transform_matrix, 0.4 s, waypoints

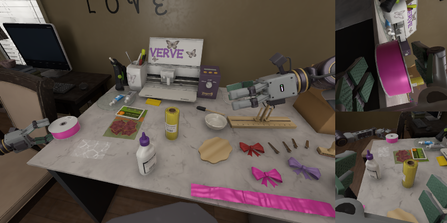R 431 -280 294, 37 84 -39, 81 -50 -31, 112. L 732 440 25, 49 -87 -1, 0 -1 100, 78. Camera 111 -19 512, 78 -17 -60, -21 -98 0
right matrix: 0.459 0.807 0.373 0.431 0.199 -0.502 0.841 -0.280 0.866 -0.312 -0.391 0.294; gripper: 0.112
left matrix: 0.871 0.001 0.491 0.732 0.491 -0.010 -0.871 0.440 0.004 1.000 -0.009 0.025; gripper: 0.078

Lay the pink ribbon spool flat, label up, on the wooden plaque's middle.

right matrix: 0.458 0.807 0.373 0.431 0.199 -0.502 0.841 -0.280 0.867 -0.311 -0.391 0.295
left matrix: 0.871 0.000 0.492 0.736 0.492 -0.009 -0.871 0.434 0.005 1.000 -0.008 0.025
